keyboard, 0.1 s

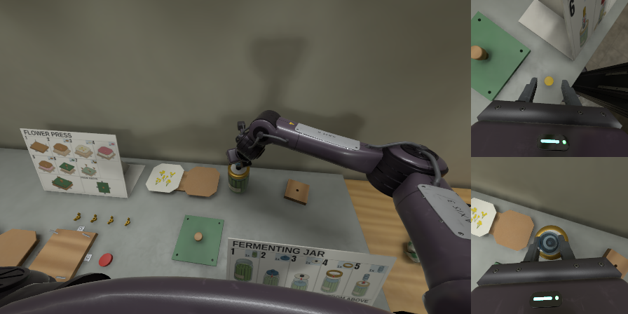R 13 541 434, -15 87 46, 95 0 30, 35. L -127 683 7, 40 90 18, 41 0 -91, 50. Base. Head 6 50. Camera 1593, 0 77 64, 100 0 0

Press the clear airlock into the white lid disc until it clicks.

R> d1 f2 x35
